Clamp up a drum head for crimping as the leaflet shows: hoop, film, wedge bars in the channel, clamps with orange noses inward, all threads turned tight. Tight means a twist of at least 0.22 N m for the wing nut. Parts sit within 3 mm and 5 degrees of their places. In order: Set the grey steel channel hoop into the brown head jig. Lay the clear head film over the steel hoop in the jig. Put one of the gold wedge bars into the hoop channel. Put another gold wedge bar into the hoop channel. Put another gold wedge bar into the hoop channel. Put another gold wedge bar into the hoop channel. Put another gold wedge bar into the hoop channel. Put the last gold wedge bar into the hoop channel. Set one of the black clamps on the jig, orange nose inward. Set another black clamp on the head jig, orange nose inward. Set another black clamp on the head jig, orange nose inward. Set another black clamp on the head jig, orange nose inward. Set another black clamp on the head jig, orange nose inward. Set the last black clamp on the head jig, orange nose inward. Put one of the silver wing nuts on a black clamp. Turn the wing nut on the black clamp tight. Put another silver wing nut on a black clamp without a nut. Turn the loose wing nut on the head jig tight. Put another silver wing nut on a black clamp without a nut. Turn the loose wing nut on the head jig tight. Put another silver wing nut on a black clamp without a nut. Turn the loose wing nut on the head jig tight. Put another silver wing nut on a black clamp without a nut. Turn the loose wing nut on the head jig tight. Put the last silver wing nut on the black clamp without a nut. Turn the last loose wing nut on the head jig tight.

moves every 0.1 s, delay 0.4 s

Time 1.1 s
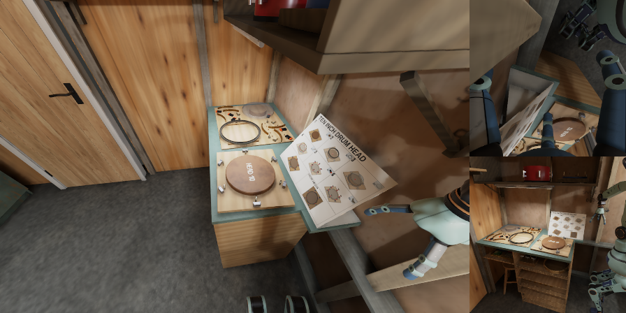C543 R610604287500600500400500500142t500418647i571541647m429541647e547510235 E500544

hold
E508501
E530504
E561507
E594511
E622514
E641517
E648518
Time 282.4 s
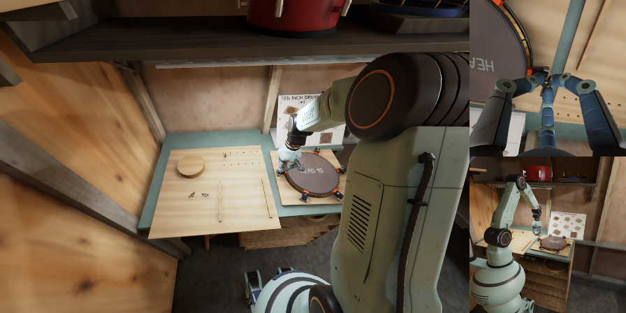C550 R567648357499600501401499517012t500485647i511506646m487507646e562525293 E495550

R556508478500476499500t500507497i498497499m504494498
R555512479500477499500
R552515480500478499500
R544514483500481499500
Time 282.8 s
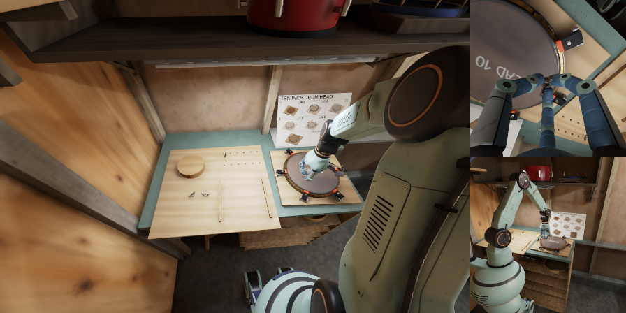C550 R589648348499600500401499484012t500485647i511506646m487507646e569524290 E495550

R532511488500486499500
R518507493500492499500
R507503497t500506497i499497499m503495497
Ri500498499m502496498
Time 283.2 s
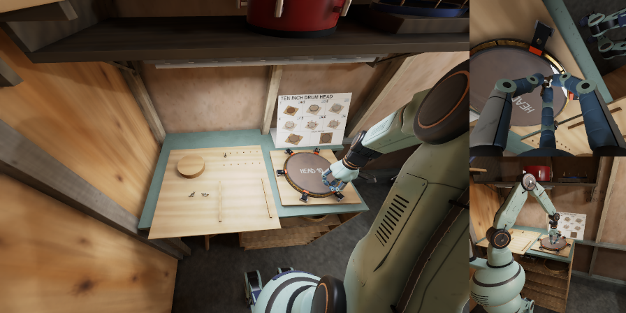C550 R613653338499600500413499451012t500485647i511506646m487507646e581527290 E495550

hold
Rt500505498
R500503500
R501509500
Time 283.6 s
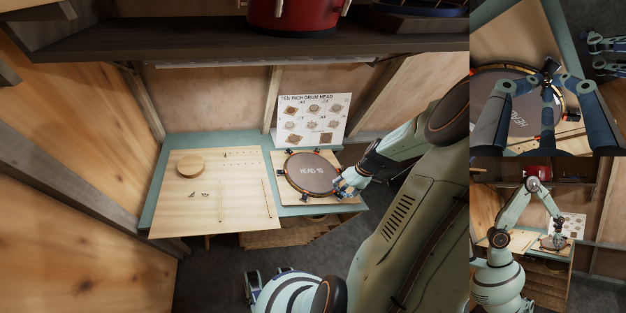C550 R623657335500600500421500439012t500485647i511506646m487507646e586529290 E495550

R501511500
R500508500t500506497
R500505500500513500500
R499502501500536500500
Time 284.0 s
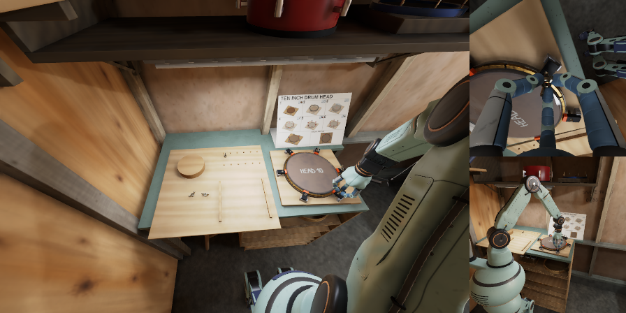C550 R623658335500600500420500439012t500485647i511506646m487507646e587530291 E495550

R499501501500552500500i497498499m502495498
R499501501499558500500t500507497m502494498
R500501502499559500500i496498499m502493498
R500501502500558500500
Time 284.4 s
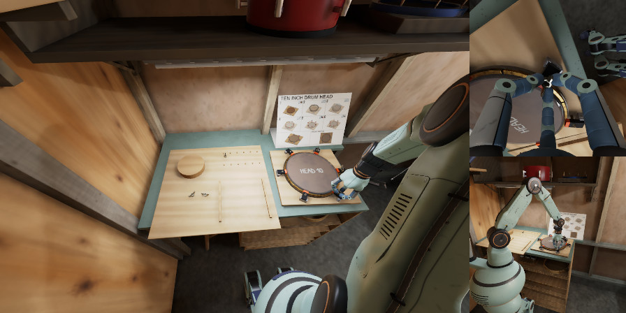C550 R623661335500600500412500452012t500485646i512506646m488508646e588531292 E495550

R500501502500558500500
R501501502500559500500m501493498
R501500502500558500500
R501499501500558500500
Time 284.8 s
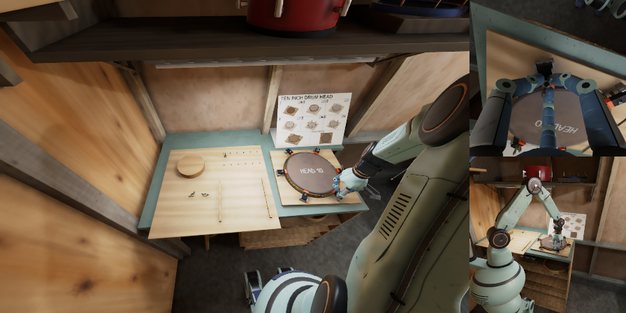C550 R623661335500600500403500525012t500485646i512506646m488508646e588531292 E495550

R502498501500558500500
R502497501500558500500
R502497501500545500500
R501497500500522500500
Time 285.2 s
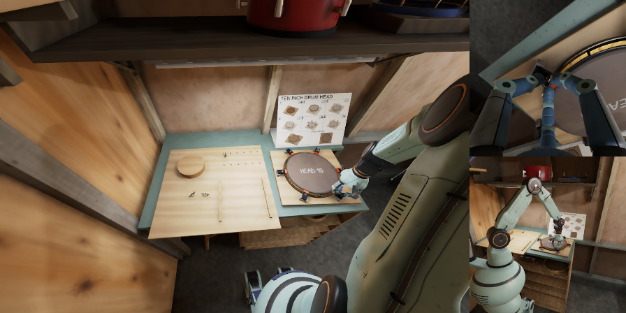C550 R623661336500600500457500590012t500485646i512505646m488508646e588531292 E495550

hold
R501498500
hold
R501497500t500504498i498499499m501497499
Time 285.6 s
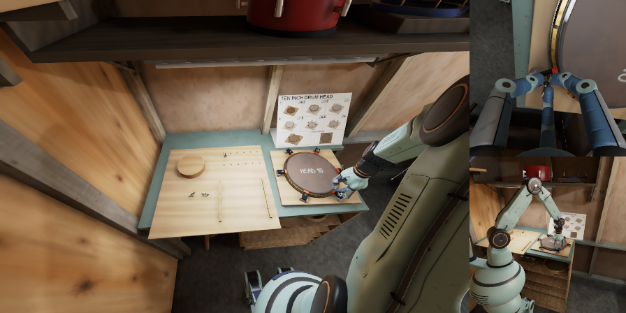C550 R624660336499600500534500594012t500485647i512505646m488508646e588531292 E495550

R501496499t500501500i499500500m499500500
R501496499t500498500i502501500m498501500
R501498501t500496500i504502500m496502500
R501500502t500489500i511507500m490505500
R501501503t500486500i514509500m486507500
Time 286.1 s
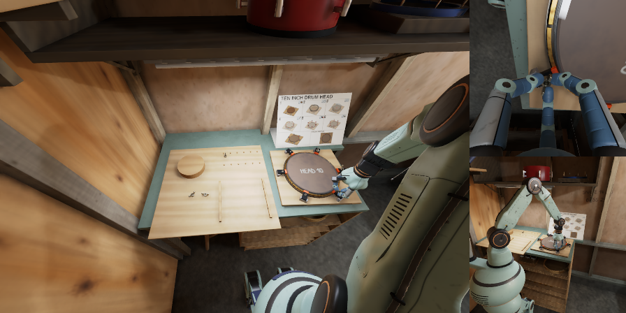C550 R624660336499600500539500592012t500485647i512505646m488508646e588531292 E495550

R500500504m489506501
R497500506
R496500508
R496500509
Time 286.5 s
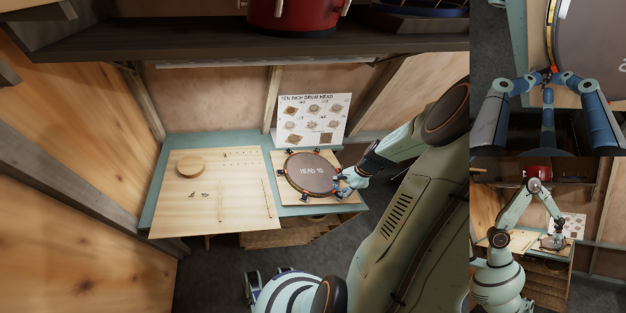C550 R624659336499600500539500592021t500480647i515508646m484510646e588531292 E495550

R498500508
hold
hold
hold
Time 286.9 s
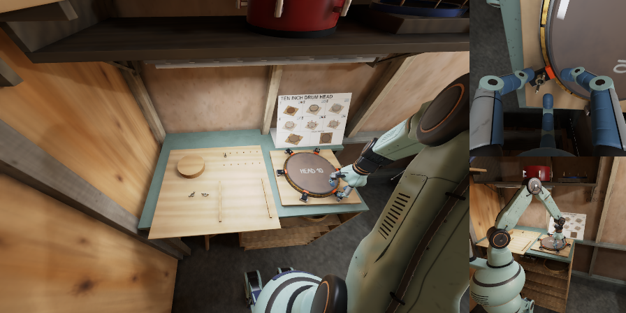C550 R623659339500600500539500592045t500469647i527515646m474516647e587532293 E495550

R493501508500482499500
R488501515500463500500
R491501515500456500500
R499501511500457500500t500503499
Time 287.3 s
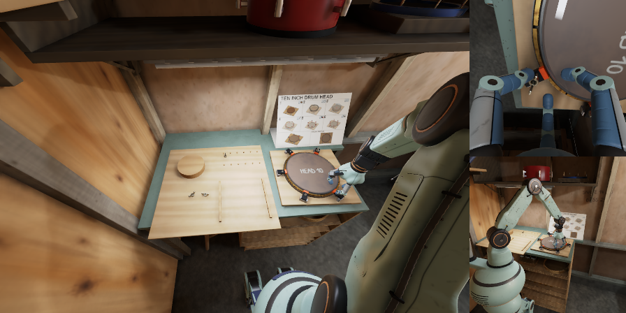C550 R623659341499600500539500592045t500469647i527515646m474516647e587532294 E495550

R504500506500456500500t500504499
R508500500501456500500t500504499
R508501491501456501500
R505500483500456500500t500499500
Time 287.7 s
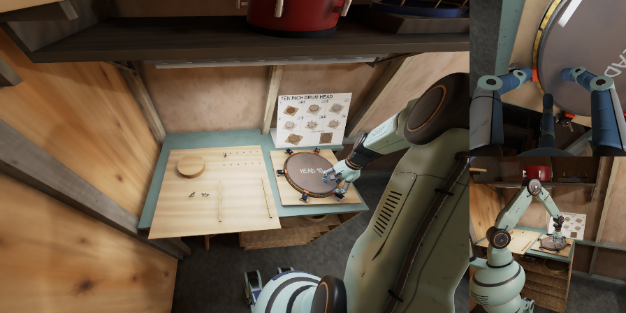C550 R619659345500600500488500599048t500466647i527515646m474516647e586534297 E495550

R500500477500456500500t500497501
R495500474500456500500t500495501
R492501474500457501500
R490500476500459501500t500495501
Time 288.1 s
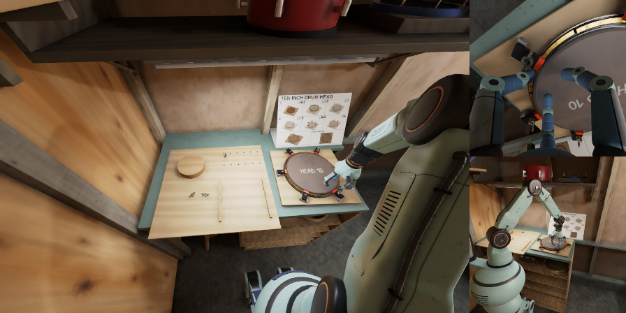C550 R621659345500600500435500576043t500473646i527515646m474516647e586534296 E495550

R488500481500466500500
R485500488500476500500
R485500498500487500500t500502500
R487500507t500504500
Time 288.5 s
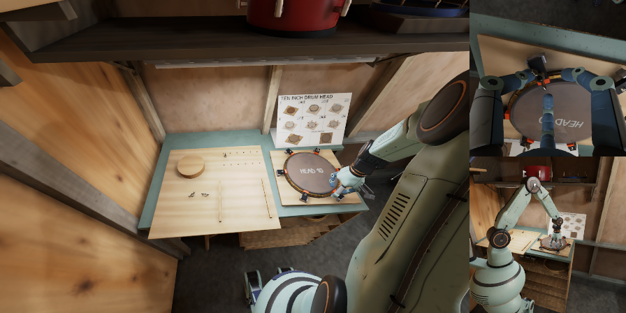C550 R619660335500600500402500520045t500469646i527515646m474516647e585530291 E495550

R491500513t500506499
R496500517t500507499
R501501518
R507501516
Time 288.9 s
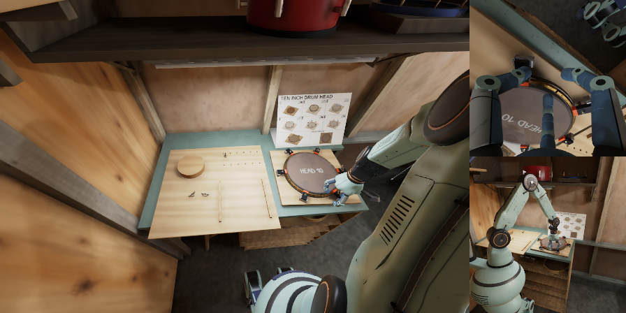C550 R613660330500600501402500481049t500464648i527515646m474516647e582527289 E495550

R513501512
R516501507t500497500
R515500500t500495501
R514500493t500494501
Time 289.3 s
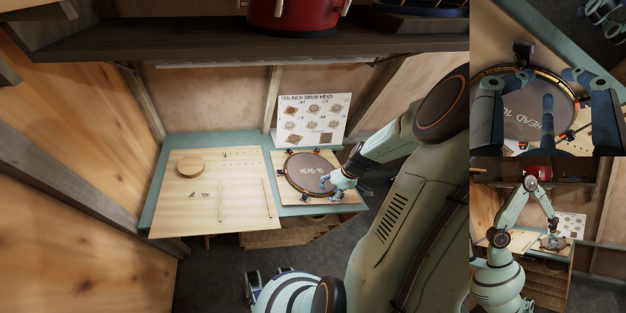C550 R612660335500600500402500482044t500472646i527515646m474516647e582528291 E495550

R510501488t500494501
R505501485t500495501
R499500485t500496501
R495500486
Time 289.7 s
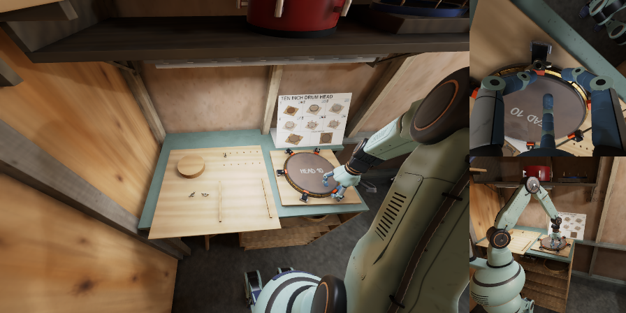C550 R618660338500600500402500482043t500472646i527515646m474516647e585530292 E495550

R491500488
R487500491t500502500
R485500498t500504499
R485500505t500505499
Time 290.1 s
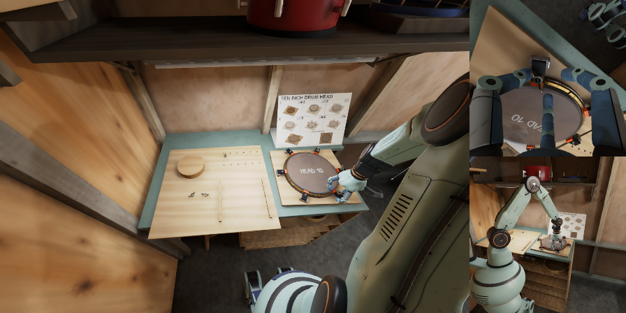C550 R620660332500600501402500481047t500466647i527515646m474516647e585529290 E495550

R488500511t500507499
R493500514t500507498
R499500518t500506499
R504500517t500503499
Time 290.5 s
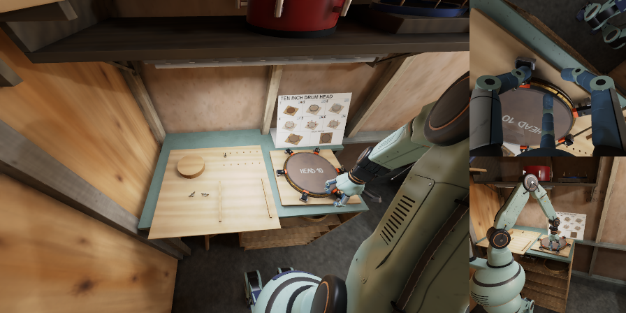C550 R615660329500600501402500482049t500464648i527515646m474516647e583527289 E495550

R509501514
R513501510t500497501
R516501504
R516500497t500494502
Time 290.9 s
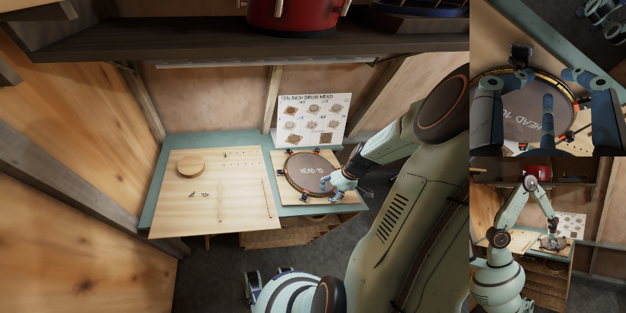C550 R612660334500600500402500482044t500471646i527515646m474516647e582528291 E495550

R512500491
R508501487t500494501
R502501485t500495501
R499500486
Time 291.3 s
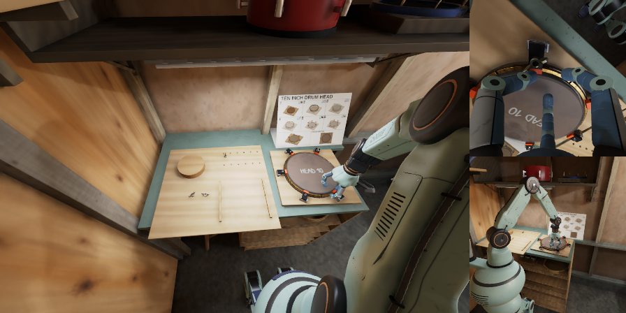C550 R616660338500600500402500482042t500474645i527515646m474516647e584530293 E495550

R498500490
hold
Rt500502499
Rt500503499
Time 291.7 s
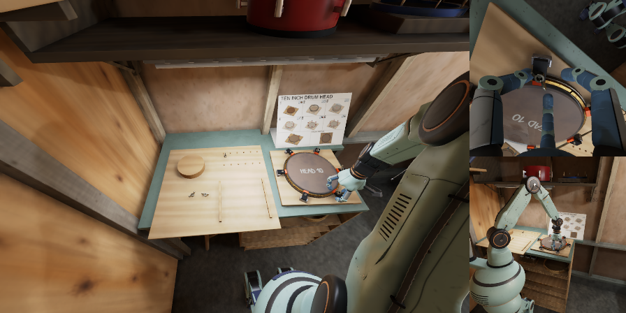C550 R620660334500600501402500482046t500468647i527515646m474516647e586530291 E495550

R499500499
R495500495t500504499
R490500492t500504499
R487500494t500505499
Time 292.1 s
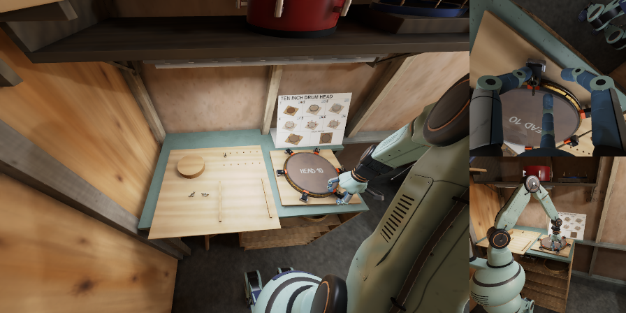C550 R619660331500600501402500482048t500465647i527515646m474516647e585529290 E495550

R486499499
R487499506t500506499
R489500511
R494501514t500506499
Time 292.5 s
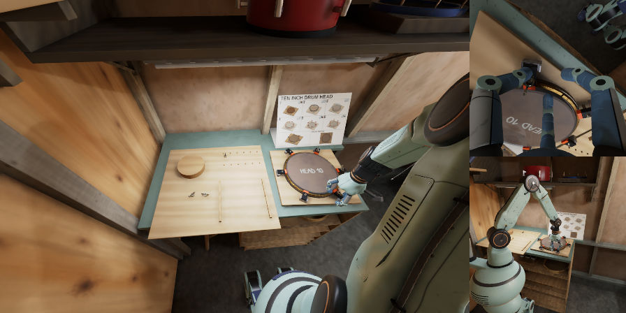C550 R617660329500600500402500482048t500466647i527515646m474516647e584527289 E495550

R498501515
R503500515
R507500514t500499500
R512500511t500497500
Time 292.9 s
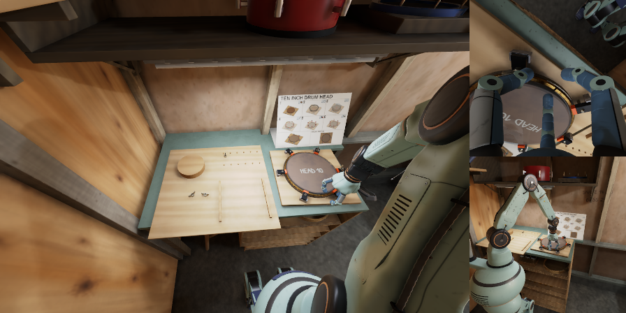C550 R612660332500600500402500482045t500470646i527515646m474516647e582528291 E495550

R515500506t500495501
R515501499t500494501
R513500494t500501502i495498500m504497500
R508494495i491495500
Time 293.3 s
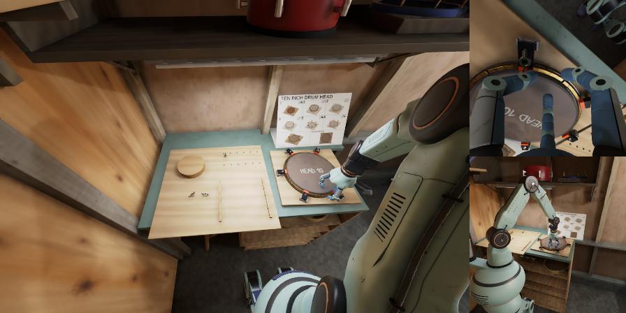C550 R613660337500600500402500482042t500475645i527515646m474516647e582529293 E495550

R503489498500502500500m505497500
R503490498500508500500t500505500i496498500m505497500
R505493497499515500500i497499500m505497500
R506497497499519500500t500504498i496497498m505497498
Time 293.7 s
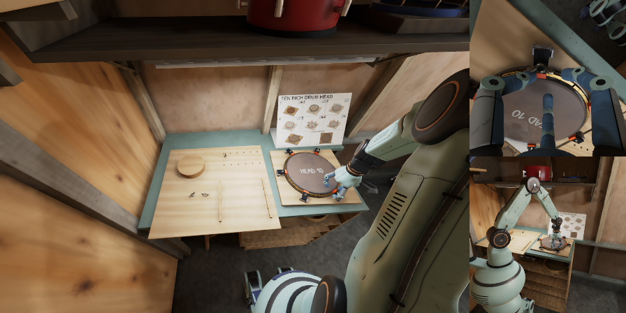C550 R618660337500600500402500482042t500473646i526515646m474515647e585531293 E495550

R506499497500520500500t500511496i486492494m513492494
R506500497500520500500t500500501i500499500m501500500
R506500497500518500500t500498502i503502502
R504500499500510500500t500495502
